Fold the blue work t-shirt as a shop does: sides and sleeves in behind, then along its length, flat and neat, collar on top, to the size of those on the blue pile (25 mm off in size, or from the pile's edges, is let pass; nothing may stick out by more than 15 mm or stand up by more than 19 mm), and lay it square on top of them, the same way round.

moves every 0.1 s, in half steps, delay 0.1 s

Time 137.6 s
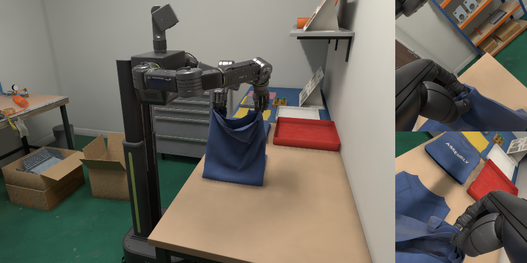C521 R557596544495598483531518593001t513535603i518549605m503549605r489542602l476544592e487554500 L515596559494598484531517593000t514461602i518450605m503454604r489457602l476455592e544586653

R485498471 L487498472 B501513500
R486498474 L486498474 B501512500
R488498475 L487498477 B500510500
R488498478 L487498477 B500510500
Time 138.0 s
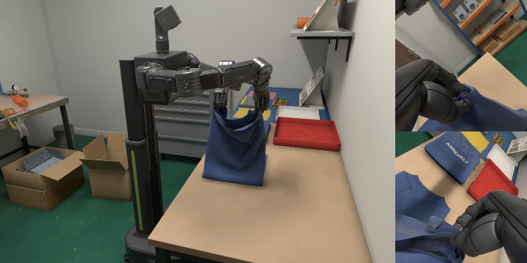C521 R557596544495598483531518593001t513535603i518549605m503549605r489542602l476544592e486555503 L516596559494598484531517594000t514461602i518450605m503454604r489457602l476455592e546586653

R487498480 L488498478 B500509500
R490498482 L490498482 B501508500
R493500486 L493500486 B501506500
R493500488 L493500488 B500505500
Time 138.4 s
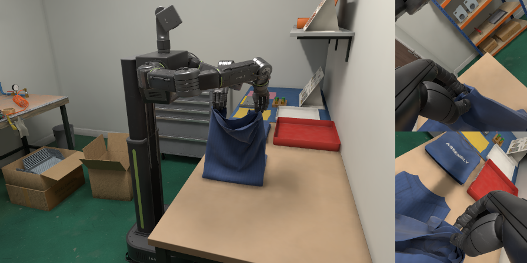C521 R557596544495598483531518593001t513535603i518549605m503549605r489542602l476544592e485555504 L515596559494598484531517594000t514461602i518450605m503454604r489457602l476455592e546586652

R494498491500502500500 L494500491 B500504500
R493496493 L492498495 B500504500
L495498497
hold
